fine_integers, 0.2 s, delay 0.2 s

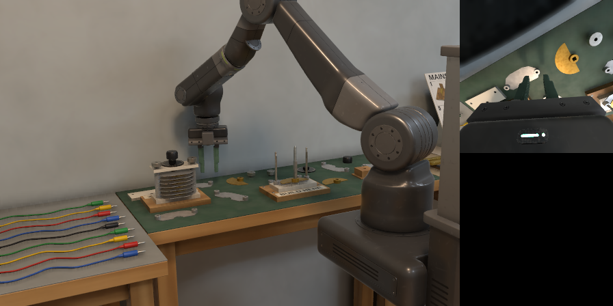R 645 191 52, -1 0 -100, -38 -93 0, 28. Base. Camera -826 749 494, 89 -38 -25, -40 -92 -3
64512,19146,5222,-30823,6014,89,2816,0,0,0

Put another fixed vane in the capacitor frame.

64550,18882,2975,-30904,5611,95,2816,1,0,0
